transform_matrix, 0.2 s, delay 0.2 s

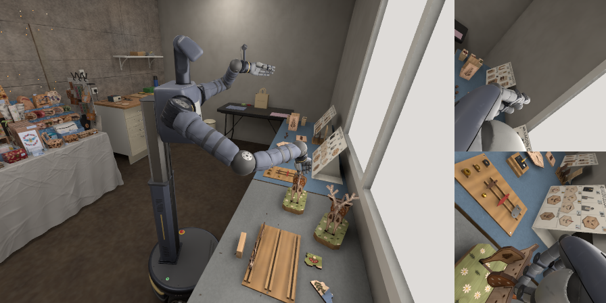R 669 -88 174, 26 -9 -96, 33 94 0, 12, tips 22 39 124, 22 51 125, 4 81 125, -13 81 122, -27 82 109. L 513 292 669, 96 -25 -14, -25 -97 0, 96, tips 15 12 123, 21 -106 124, 4 -106 125, -13 -107 122, -28 -104 102. Base. Camera 300 -1036 744, -2 90 -43, 100 4 3
right matrix: -0.909 0.328 0.258 0.669 0.315 0.945 -0.088 -0.088 -0.273 0.001 -0.962 0.174; gripper: 0.012; thumb: 0.022 0.039 0.124; index: 0.022 0.051 0.125; middle: 0.004 0.081 0.125; ring: -0.013 0.081 0.122; little: -0.027 0.082 0.109
left matrix: 0.135 -0.249 0.959 0.513 -0.031 -0.968 -0.247 0.292 0.990 0.004 -0.139 0.669; gripper: 0.096; thumb: 0.015 0.012 0.123; index: 0.021 -0.106 0.124; middle: 0.004 -0.106 0.125; ring: -0.013 -0.107 0.122; little: -0.028 -0.104 0.102
base: 0.000 0.000 0.000

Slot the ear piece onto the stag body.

right matrix: -0.861 0.436 0.260 0.659 0.413 0.900 -0.140 -0.095 -0.295 -0.013 -0.955 0.224; gripper: 0.026; thumb: 0.017 0.030 0.124; index: 0.022 0.063 0.125; middle: 0.004 0.078 0.125; ring: -0.013 0.078 0.122; little: -0.027 0.080 0.109
left matrix: 0.136 -0.249 0.959 0.514 -0.031 -0.968 -0.247 0.291 0.990 0.003 -0.139 0.669
